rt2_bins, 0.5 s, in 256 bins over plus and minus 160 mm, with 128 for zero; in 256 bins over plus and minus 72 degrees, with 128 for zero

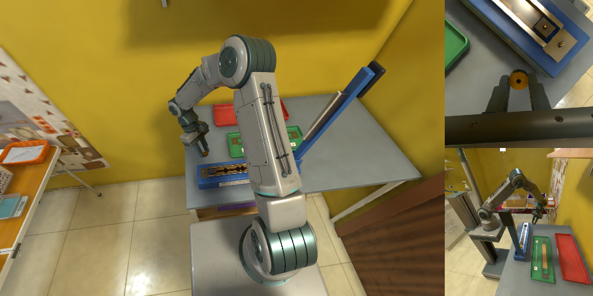R 466 151 92, -33 -28 -90, -73 69 5, 25. Base. Head -8 54. Camera -4 139 760, 58 -8 -81, -14 -99 0

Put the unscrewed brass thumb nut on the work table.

0 136 129 98 149 105 140 229 128 128 128 128 128
